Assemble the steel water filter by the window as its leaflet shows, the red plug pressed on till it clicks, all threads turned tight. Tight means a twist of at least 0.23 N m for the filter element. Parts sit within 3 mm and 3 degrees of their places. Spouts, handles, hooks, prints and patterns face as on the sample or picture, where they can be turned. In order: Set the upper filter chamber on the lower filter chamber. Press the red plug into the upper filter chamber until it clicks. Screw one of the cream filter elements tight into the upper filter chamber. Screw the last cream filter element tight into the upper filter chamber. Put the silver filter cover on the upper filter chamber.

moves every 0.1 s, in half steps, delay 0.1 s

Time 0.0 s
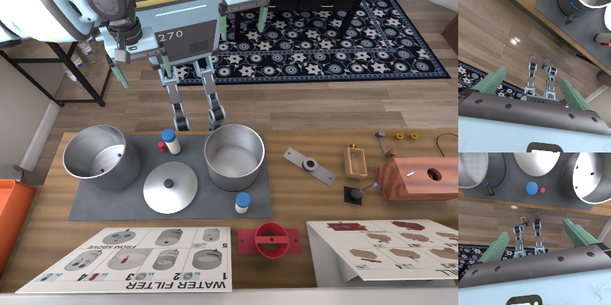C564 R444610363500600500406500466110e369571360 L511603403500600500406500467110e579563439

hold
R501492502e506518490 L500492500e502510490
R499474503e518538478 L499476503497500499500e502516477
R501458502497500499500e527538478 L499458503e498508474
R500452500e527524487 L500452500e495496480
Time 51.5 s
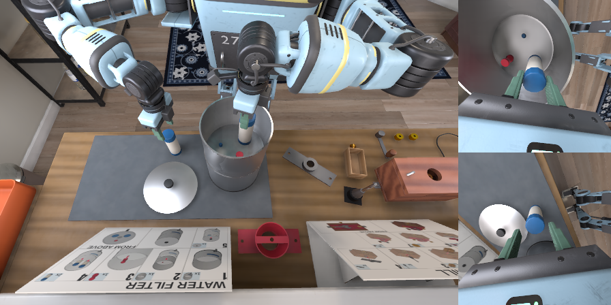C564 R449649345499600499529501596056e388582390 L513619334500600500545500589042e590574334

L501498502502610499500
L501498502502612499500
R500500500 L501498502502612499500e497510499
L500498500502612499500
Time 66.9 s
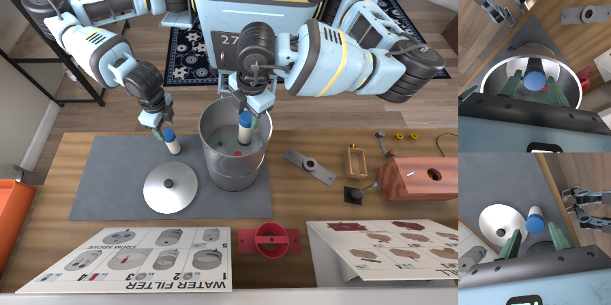C564 R449649345499600499529501596056e388581390 L513619335500600500566500425052e590577333

L500500500499390498500
L500500500500390500500e504482503
L500500500500388500500
L500498500499388498500
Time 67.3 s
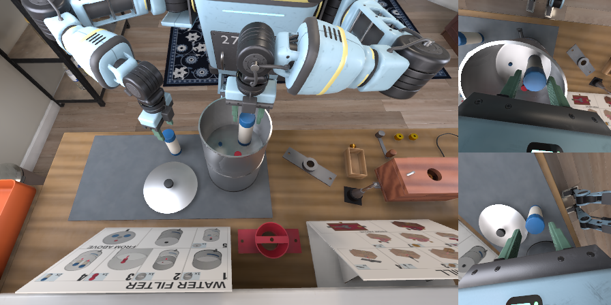C564 R449649345499600499529501596056e388582390 L513620335500600501600500497052e590574333

L500500500500390500500e502482504
L500500500500390500500
L500500500500388500500
L500500500500388500500e500482504
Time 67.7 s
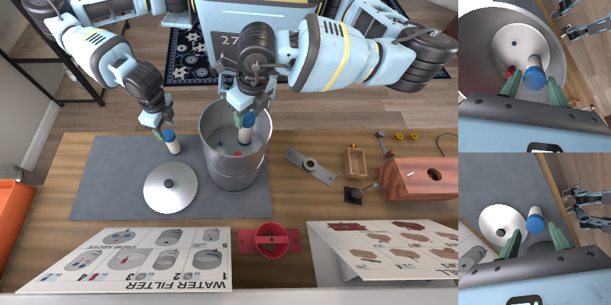C564 R449649345499600499529501596056e388582390 L513619335500600500569500572052e591571334

L500500500499390498500
L500500500499390498500e498478505
L500500500502388499500
L500498500500388500500e503480505
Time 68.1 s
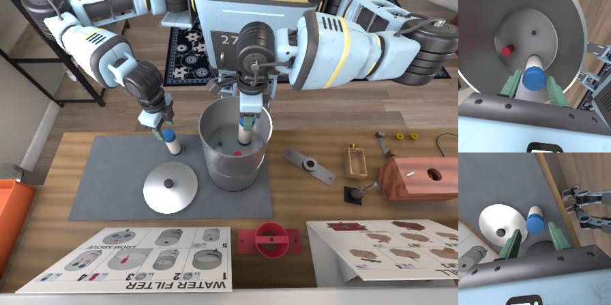C564 R449649345499600499529501596056e388582390 L513620335501600500494500600052e590567335

L502500499500390500500
L501500502500390500500e497474508
L500498500499388498500
L498500501499388498500
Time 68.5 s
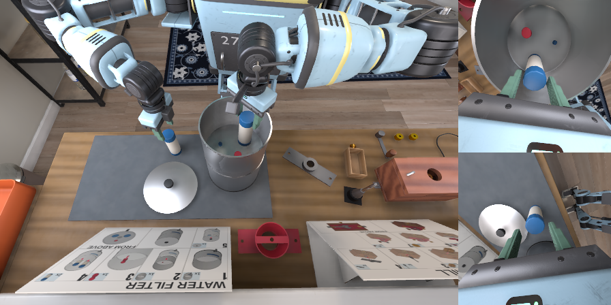C564 R449649345499600499529501596056e388582390 L513619335500600500422500562052e591562336

L500500500500390500500e502478508
L500500500500394500500
L500498500500404500500
L500500500500430500500
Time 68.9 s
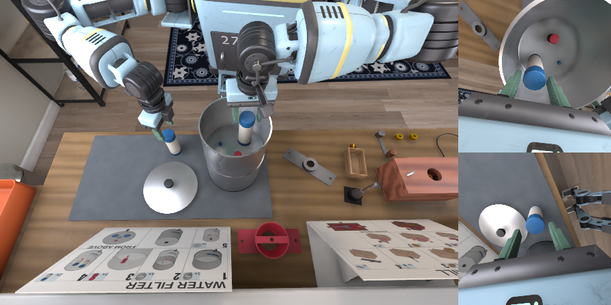C564 R449649345499600499529501596056e388582390 L513619335501600500401501485052e590557338

L500500500500466500500
hold
hold
hold
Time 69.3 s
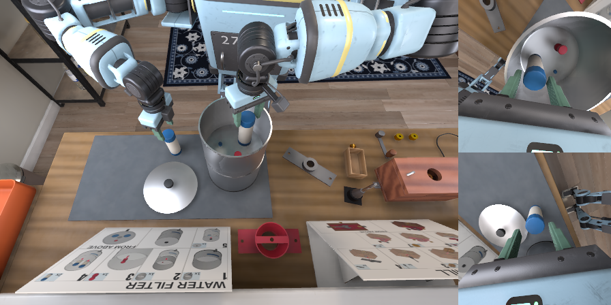C564 R449649345499600499529501596056e388582390 L513619335500600501411501454052e590556339

L500500500500502500460
L500500500500500500460
L500500500500500500460e497492504
L500500500500500500490
L500500500500520500490
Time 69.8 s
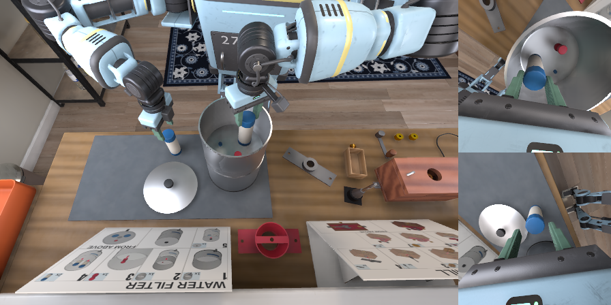C564 R449649345499600499529501596056e388582390 L513619335500600501411501455042e590555339

L500502500500552500490
L500504500500582500500
L500506500501600502500e504524491
L500508500501608502500
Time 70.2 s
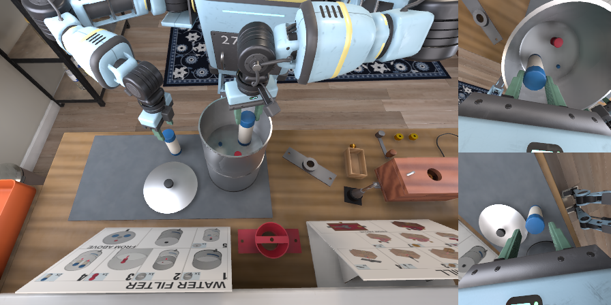C564 R449649345499600499529501596056e388582390 L513619335501600500401501488042e590558338

L500510500501610502500
L500510500501612502500e504528491
L500512500501612502500e503526492
L498514501503612501500e503528492
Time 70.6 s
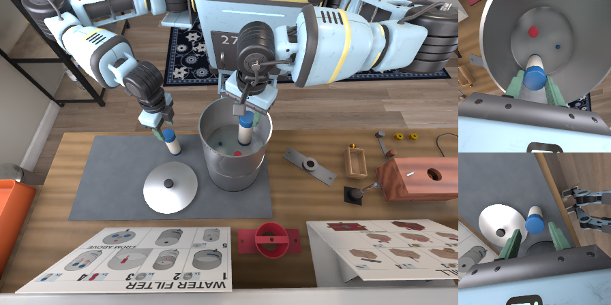C564 R449649345499600499529501596056e388582390 L513619335501600500423501564042e590562336

L498516501503612501500e504532491
L498518501503612501500e503530492
L498518501503612501500e501528493
L498520501504612500500e501530493
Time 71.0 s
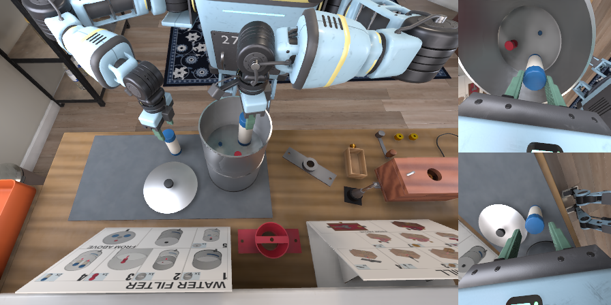C564 R450649345499600499529501596056e388582390 L513619335501600499496501600042e590567335

L498522501504612500500e501530493
L498522501504612500500e499528494
L498524501504612500500e502528495
L499524503504612500500e497528495
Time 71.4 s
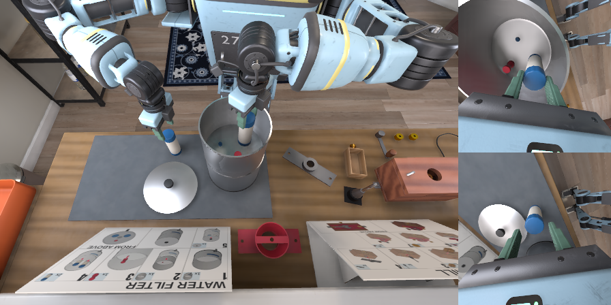C564 R450649345499600499529501596056e388582390 L513619334500600499571501570042e591570334

L499524503504612498500e497528495
L501524502504606498500e497526495
L501524502504594498500e496526496
L501524502504568498500e496520497
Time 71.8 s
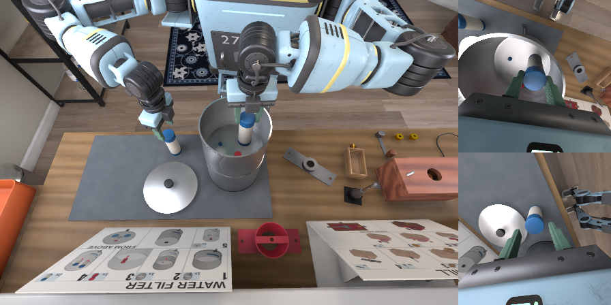C564 R450649345499600499529501596056e388582390 L513619334499600499600501496042e591574334

L501524502503532496500e496514497
hold
L501524502503502496500
hold
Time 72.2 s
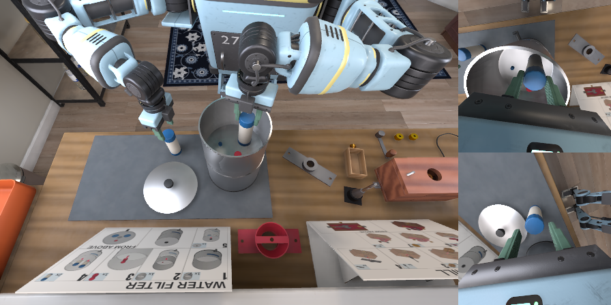C564 R450649345499600499529501596056e388582390 L513619334499600499594501466042e591575333

hold
L501524502503510496500
L501524502503522496500
L501524502503526496500
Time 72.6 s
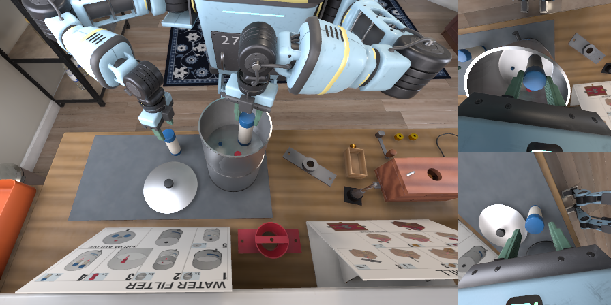C564 R450649345499600499529501596056e388582390 L513619334499600499593501463042e591575333

L501524502503528496500
L501522502503528496500
L501522502503526496500
L501522502503526496500
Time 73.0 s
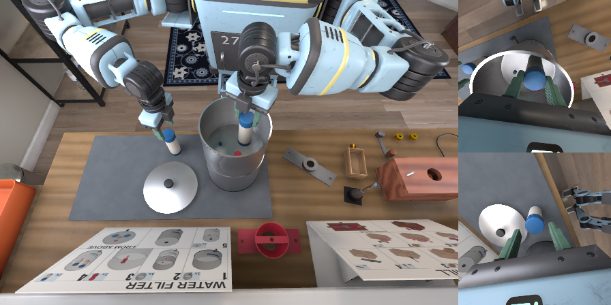C564 R450649345499600499529501596056e388582390 L513619334499600500584501445042e590576333

L501522502503526496500
L501522502503518496500
hold
hold
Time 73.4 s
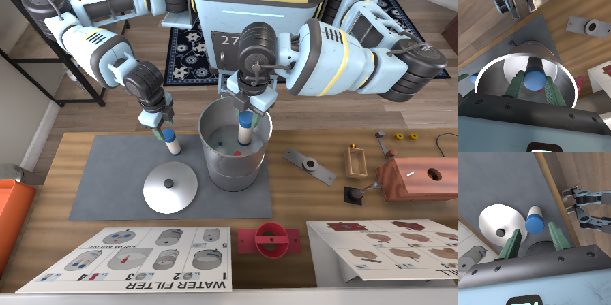C564 R450649345499600499529501596056e388582390 L513619334499600500574501433042e590577333

L501522502503514496500
L501522502503526496500e497506499
L501522502503522496500
L498500501500496500500
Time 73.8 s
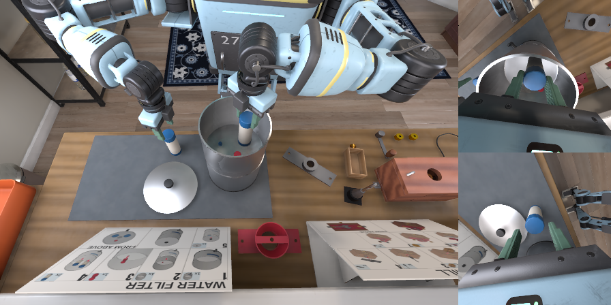C564 R450649345499600499529501596056e388582390 L513619334499600500568501427042e590577333

hold
hold
hold
hold
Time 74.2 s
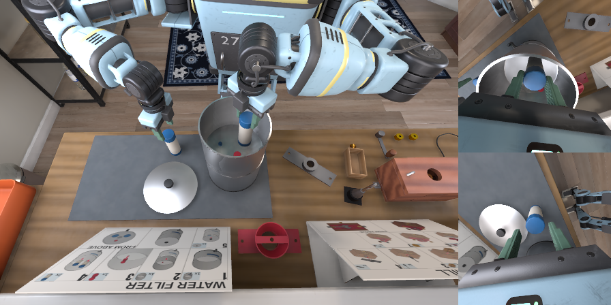C564 R449649345499600499529501596056e388582390 L513619334499600500569501428042e590577333

L499500498500500500514
hold
L500502500
hold
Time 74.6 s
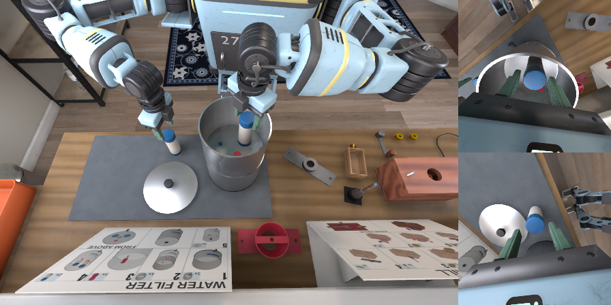C564 R449649345499600499529501596056e388582390 L512619334499600500569501428056e590577333

hold
hold
R499514503502500499508 L500484500
R500528504 L500464500
R499536503502500499500 L502446499
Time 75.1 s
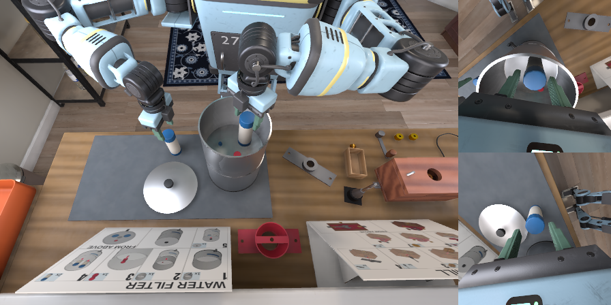C564 R449650345499600499529501596061e388582390 L513618334499600500569501428056e590576333

R499536503 L510438502
R501532502 L531438509e527452513
R501522502 L556446514e555448520
R500510500 L580460521e575470521
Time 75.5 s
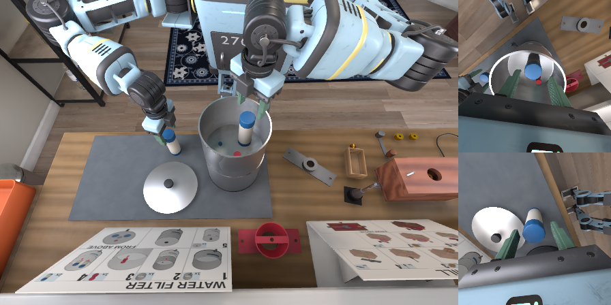C564 R449656345500600500530500596064e388586389 L514607335499600500569501428056e592568335

R500504500 L595474524e588488523
L600486526e597484534
L603494527e599488542
L603498527e598504545
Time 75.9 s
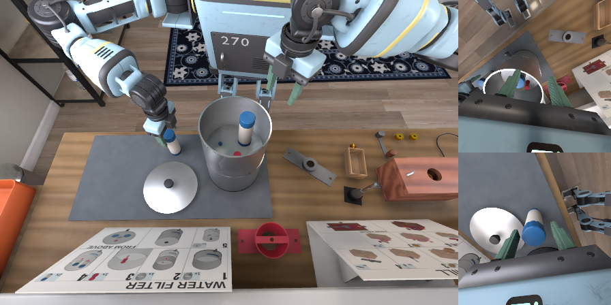C564 R449658345500600500530500596064e388586389 L535599340499600500569501428056e611563341

L603500527502500499500e591512548
L603502527
L602502525501500497500
L600500526
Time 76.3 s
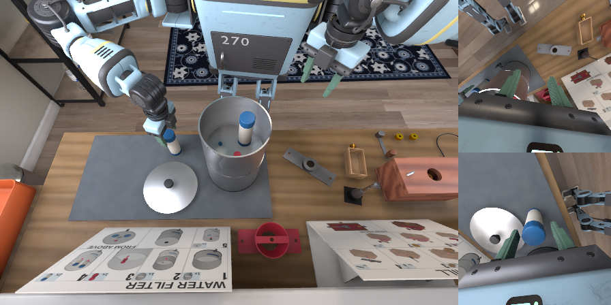C564 R449658345500600500530500596064e388586389 L557599345499600500569501428056e633565351

L596498526
L583498523
L567500518
L548500512
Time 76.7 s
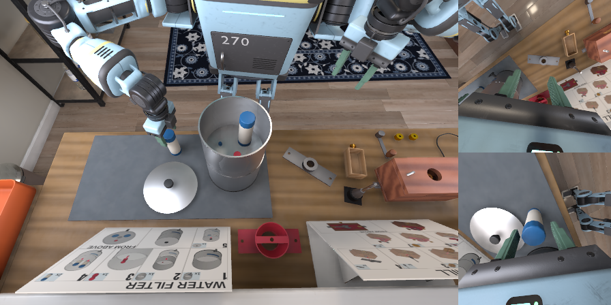C564 R449658345500600500530500596064e388586389 L578599350499600500569500428056e649572366

L530500507
L515500504
hold
hold
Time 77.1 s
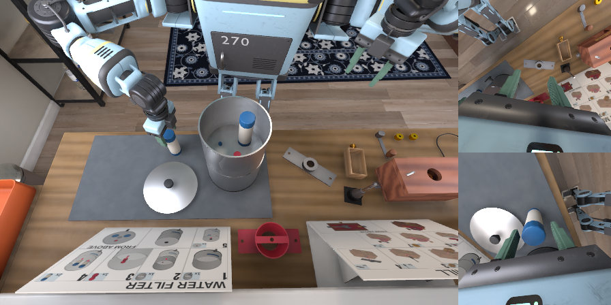C564 R449658345500600500530500596064e388586389 L585599352500600500569500428056e654574372

hold
R500500500500500500460
R500500500500500500460
R500500500500500500460
R500500500500500500460
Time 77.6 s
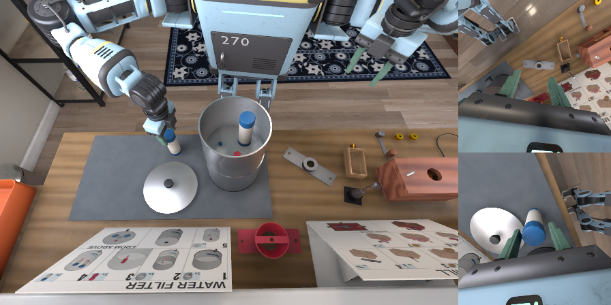C564 R449658345500600500530500596056e388586389 L585599352500600500569500428056e654574372

R500502500500500500490
R500502500500500500490
R500502500500500500490
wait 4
R500482500
R500460500500498500500
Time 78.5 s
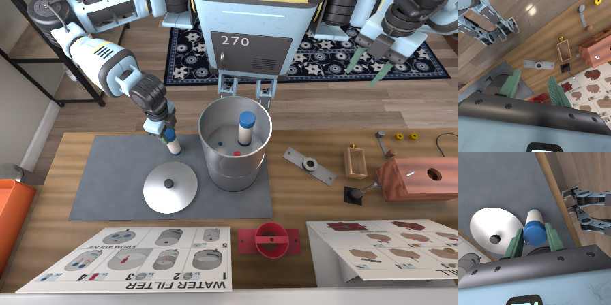C564 R449658345500600500530500596043e388586389 L585599352500600500569500428056e654574372

R504428498499494498500
R506408499500486500500
R509400496500476500500e506454499
R512402496500468500500e508454498 Le501494506
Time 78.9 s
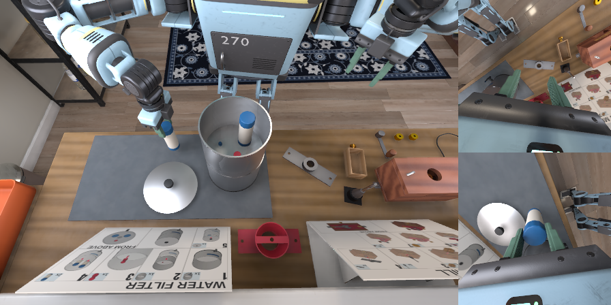C564 R450647345500600500526500596043e388581391 L585599352500600500569500428056e654574372

R513408496500464500500e511460495
R515414495500462500500e512466492
R517420494502464499500e516466487
R519416493500464500500
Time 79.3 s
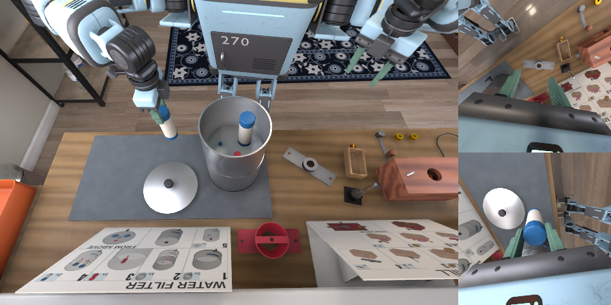C564 R452625345500600500498500600043e390572390 L585599352500600500569500428056e654574373

R521418494500462500500
R525418492500462500500
R527422491500464500500
R530422489500464500500e530462480
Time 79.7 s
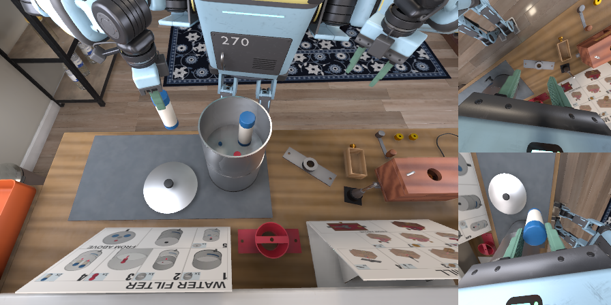C564 R457607343500600500470500595043e394565386 L585599352500600500569500428056e654574373

R535424489500462500500e534462479
R538426488500462500500e538464477
R544432485500464500500e546460475
R550436484500464500500e551450481
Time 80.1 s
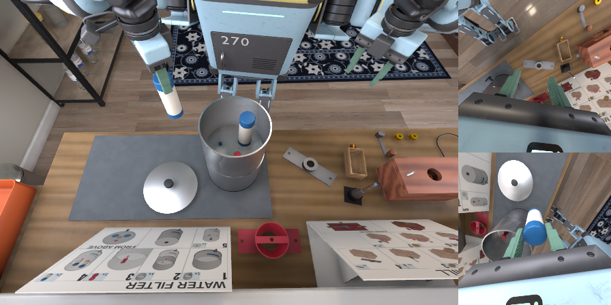C564 R464590341500600501444500583043e402557381 L585599352500600500569500428056e654574373

R558442482500462500500e556454479
R565454479500464500500e564456477
R579470474499466498500e572458475
R589490471499468498500e577476466
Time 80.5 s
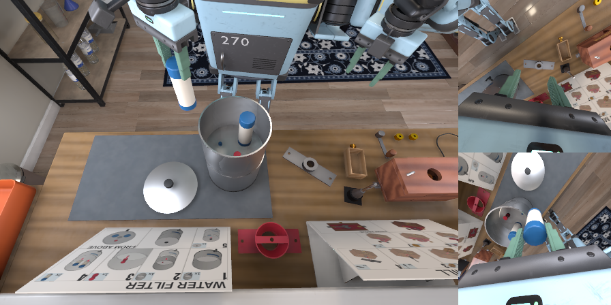C564 R477578337500600501424499565043e415547376 L585598352500600500569500428056e654574373

R579514474500476500500
R561538479500486500500
R534560487
R512576496
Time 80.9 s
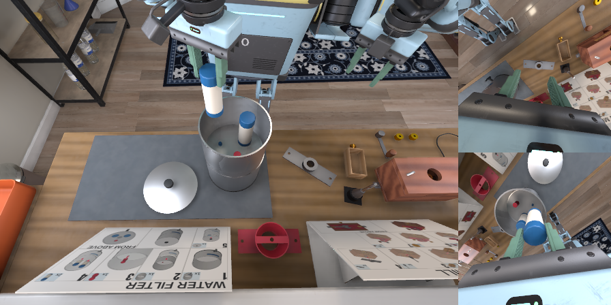C564 R493580331500600502413500550043e429545369 L586599352500600500569500428056e654574373

R500592500
R498600501500500500500e480540487
R500592500e487534488
R500574500e491528491
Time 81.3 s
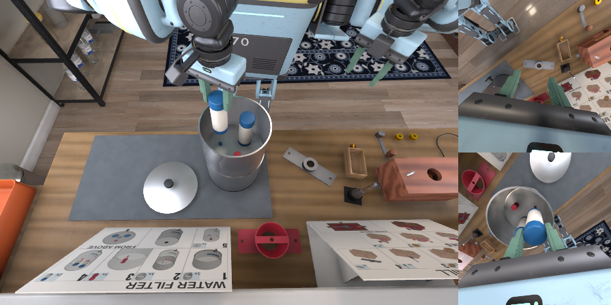C564 R495600331501600501413500549043e426553365 L585599352500600500569500428056e654574373

R500554500
R499534503
R500514500
R500504500
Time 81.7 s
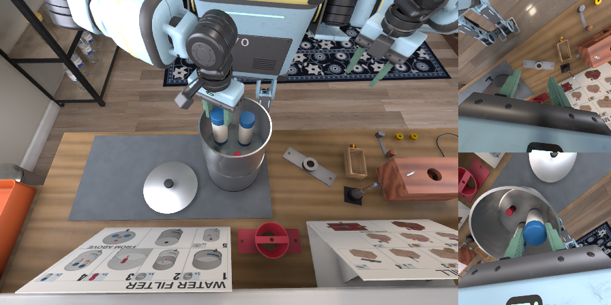C564 R495612331501600501413500550043e425559363 L585599352500600500569500428056e654574373

hold
hold
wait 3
R496510500
R493520499499500503500
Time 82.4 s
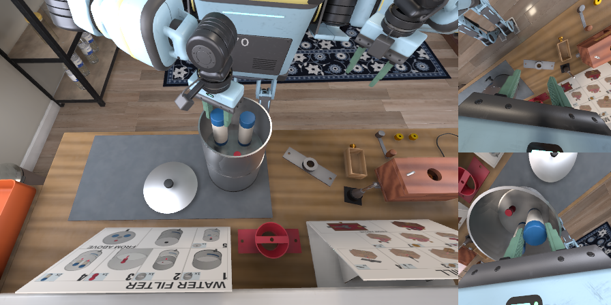C564 R495613331501600501413500550043e425559363 L585599352500600500569500428056e654574373

R496524500
R500522500
R500520500
R500516500
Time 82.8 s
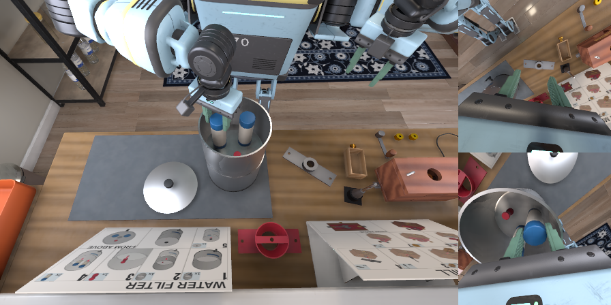C564 R494618331500600501413499550043e424561362 L585599352500600500569500428056e654574373

hold
hold
hold
R497502499501500497500
hold
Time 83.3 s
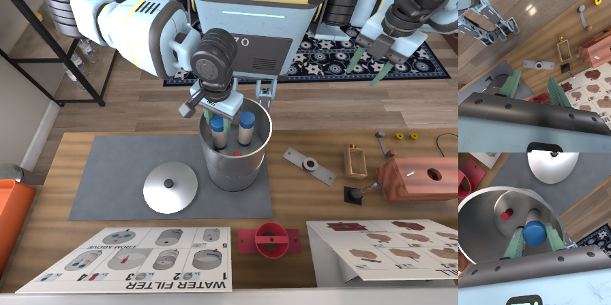C564 R494620331499600501413499549043e424562362 L585599352500600500569500428056e654574373

hold
R497502499501522497500
R498502501501548497500
R498502501501576497500e497482508
R498502501499598498500
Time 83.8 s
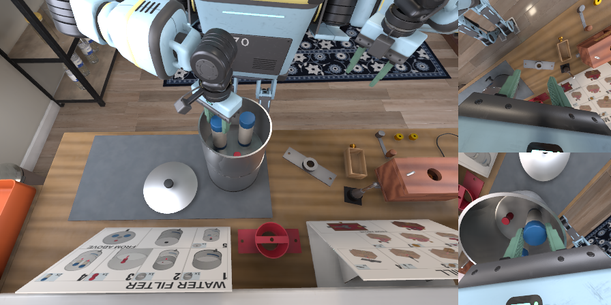C564 R494620331499600501427499569043e425561362 L585599352500600500569500428056e654574373

R499500498499610498500
R499500498499612498500
R501500497497612499500e504476509
R501500497497612499500
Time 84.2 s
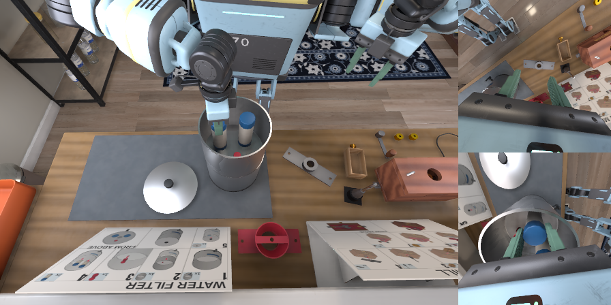C564 R494620331499600502489498599043e426557364 L585599352500600500569500428056e654574373

R501500497497610499500e508470512
R500500496497610499500
R500500496496612500500
R499498494496612502500e513466513
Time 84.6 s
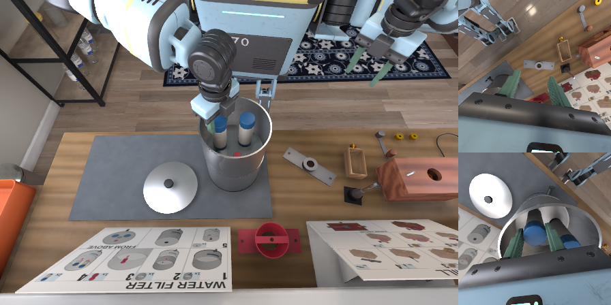C564 R494620331500600503573498568043e427551366 L585599352500600500569500428056e654574373

R497498495496612502500
R497498495496612502500
R497498495497610504500e521464514
R497498495497610504500
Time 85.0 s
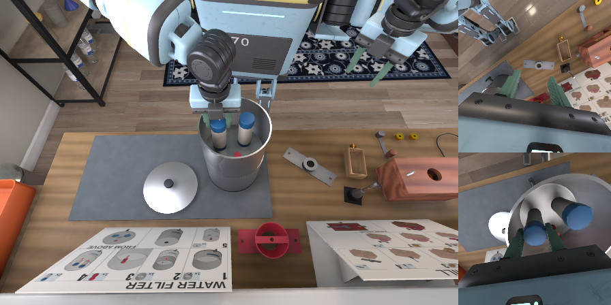C564 R495620331501600502600499491043e430546368 L585599352500600500569500428056e654574373

R497498495497612504500
R496496496499612503500e533462517
R496496496499610503500
R496496497499606503500
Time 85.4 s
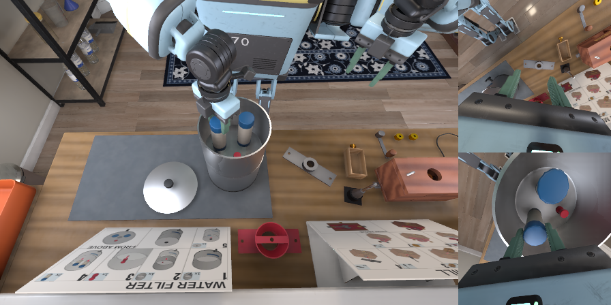C564 R495620331502600502561500420043e434538371 L585599352500600500569500428056e654574373

R495496498499588503500e518482509
R495496498501562502500e499502498
R496496500501532502500
R496496500
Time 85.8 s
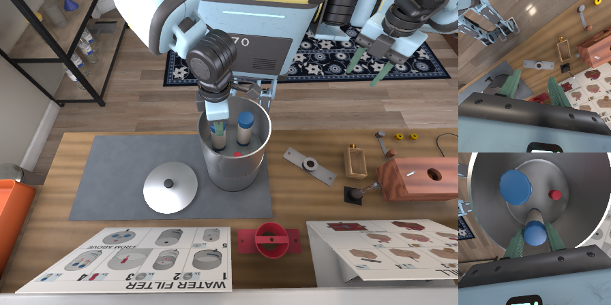C564 R495620331501600501508501400043e437535373 L586599352500600500569500428056e654574373

hold
R496496500501500502500
hold
R498500501500500500500
hold
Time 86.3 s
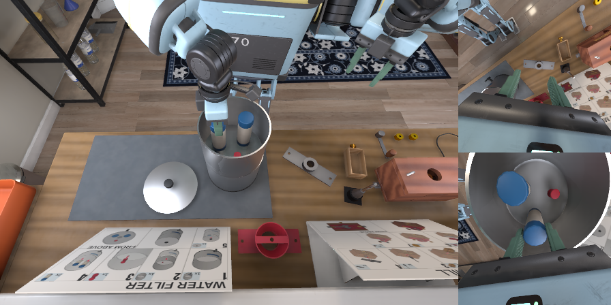C564 R495620331501600501505501400043e437535373 L585599352500600500569500428056e654574373

hold
hold
R500500500500500500500
hold
hold
hold
R500500500500500500500
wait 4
R500500500500500500510
hold
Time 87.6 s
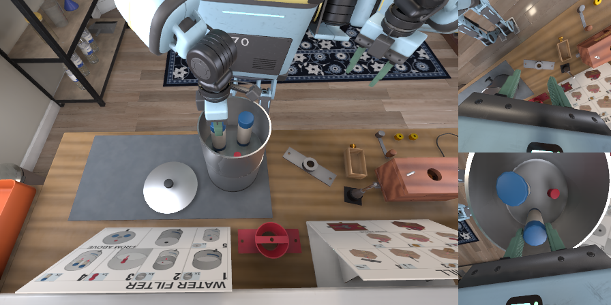C564 R495620331501600501505501400044e438535373 L585599352500600500569500428056e654574373

hold
hold
R500500500501490502500e493508495
R498498501501474502500e480524487
R496498500501452502500
